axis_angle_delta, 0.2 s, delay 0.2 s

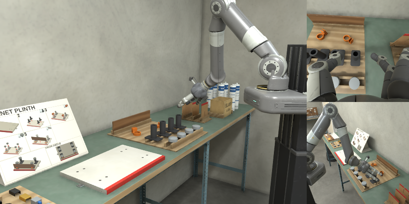R 410 -410 171, 59 -43 -68, -59 -81 0, 79, tips 0 -53 176, 30 124 158, 0 50 178, -30 124 158. Base. Camera 656 1322 535, -3 -98 -20, -100 3 1

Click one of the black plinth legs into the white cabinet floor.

position: -0.1 0.0 -3.0; rotation: -0.08 -0.01 -1.00 0.5; gripper: 7.9; thumb: 0.0 0.0 0.0; index: 0.0 0.2 -0.1; middle: 0.0 0.0 0.0; ring: 0.0 0.2 -0.1
base: 0.0 0.0 0.0
